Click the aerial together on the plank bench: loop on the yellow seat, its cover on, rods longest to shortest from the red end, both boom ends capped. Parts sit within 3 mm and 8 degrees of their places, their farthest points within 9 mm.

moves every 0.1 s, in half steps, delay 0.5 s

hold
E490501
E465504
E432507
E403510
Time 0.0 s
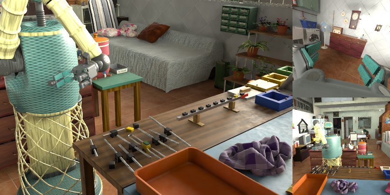C522 R419606547454510412412512547112e372504604

E389511
E395511
E420508
hold
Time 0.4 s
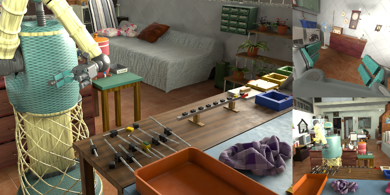C522 R419606547454510412412512547112e372504604

hold
hold
hold
hold
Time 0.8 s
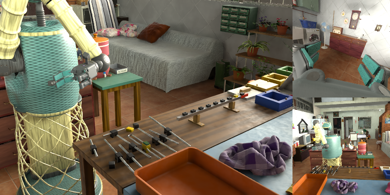C522 R419606547454510412412512547112e372504604

hold
hold
R500498500
R500488500e500488500
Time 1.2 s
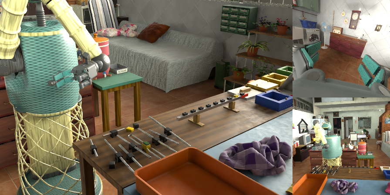C522 R419606547454510412412512547112e372504604

R500472500e500472500
R499460502e500460500
R499450502e495454502
R500448500e495454502
R500454500e497456501
R500460500e503460499
R502460501e500460500
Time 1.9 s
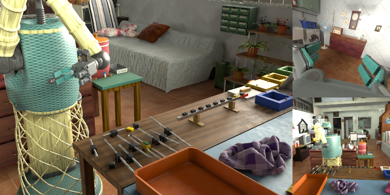C522 R419600547454510412412512547112e372498604

R502462501e502462501
R500462500e502462501
R500464500e503462499
R500474500e509466495
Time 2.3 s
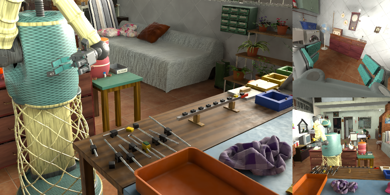C522 R419590547454510412412512547112e371491605

R500488500
hold
hold
hold
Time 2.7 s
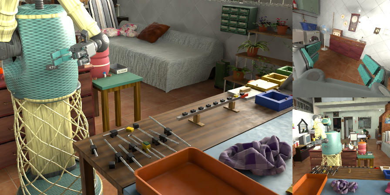C522 R419582547454510412412512547112e371482605

R499498502
hold
B500500503
B500500508
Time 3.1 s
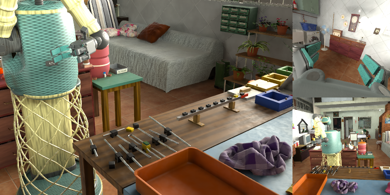C522 R419580547454510412412512547112e372478604

B500500515
B500500521
B500500527
R502500501 B500500533
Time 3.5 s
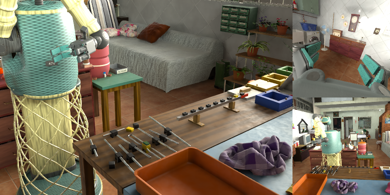C522 R419579547455510412412512546112e372478604

B500500539
B500500545
R502498501 B500500550
B500500555
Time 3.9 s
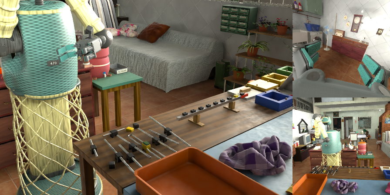C522 R426579551459510409410512542112e376478605

B500500559
R500500503 B500500564
B500500568
B500500571
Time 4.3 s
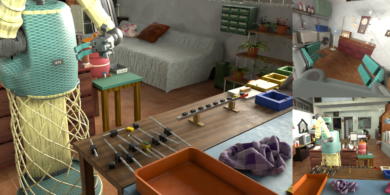C522 R446579563473510404405512528112e389478610

B500500574
B500500577
B500500579
B500500581
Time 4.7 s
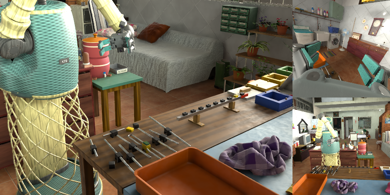C522 R466579581489510401401512512112e400478616

B500500582
B500500583
B500500584
R501500502 B500500583
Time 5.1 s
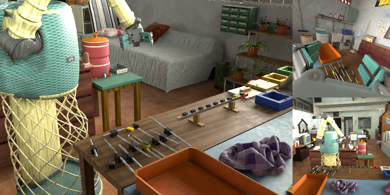C522 R488579610512510401401512489112e416478629

B500500582
B500500582
B500500580
B500500577
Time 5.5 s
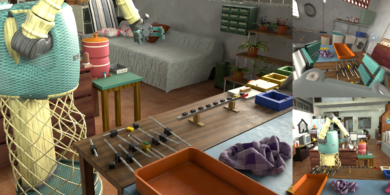C522 R506579652540510409409512461112e432478651

B500500575
B500500572
B500500569
R500498498 B500500565
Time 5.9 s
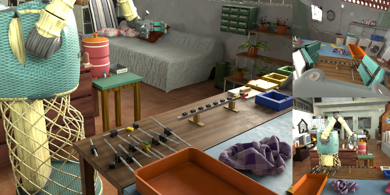C522 R510579687559510420419512442112e438478667

B500500561
B500500556
B500500551
B500500546
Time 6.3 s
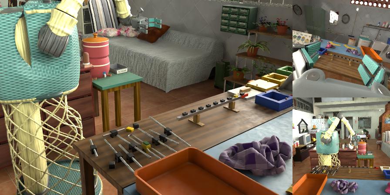C522 R506579727577510437437512424112e441478692

R499500497 B500500540
B500500534
B500500529
B500500523
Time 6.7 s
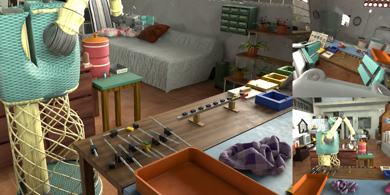C522 R499579750586510450449512415112e440478704

B500500516
R502500496 B500500510
hold
B504500501
